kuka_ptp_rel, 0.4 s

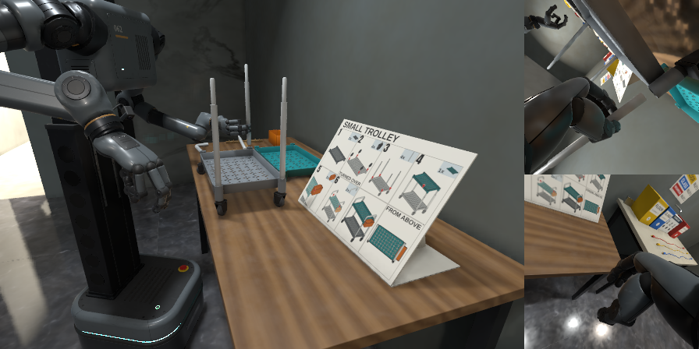R joints -43 67 10 130 31 -48 50, 396 -449 174, -1 0 -100, 97 -26 -1, 50, tips 17 13 123, 27 80 125, 6 80 125, -13 40 66. L joints -38 14 -8 110 -44 33 -43, 441 238 184, 98 17 6, -18 98 2, 10, tips 17 -36 123, 25 -62 124, 6 -62 124, -13 -42 57. Torso joints 695. Base. Camera 707 -908 413, -17 92 -35, 98 18 0

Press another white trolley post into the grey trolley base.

R: PTP_REL {A1 -0.06, A2 -0.02, A3 0.05, A4 -0.04, A5 0.05, A6 0.08, A7 -0.06}
R: GRIP(50.0)
L: PTP_REL {A1 0.75, A2 0.38, A3 0.37, A4 -2.21, A5 0.83, A6 0.62, A7 0.49}
L: GRIP(0.0)
